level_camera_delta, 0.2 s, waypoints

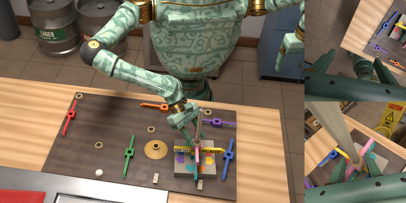R 150 964 703, 47 71 -53, -74 0 -67, 44. L 460 740 832, 0 100 0, -100 0 -8, 93. Base. Camera 1890, 0 74 68, 100 1 0

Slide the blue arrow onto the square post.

R483490516 L488522495496503500460 B500500500
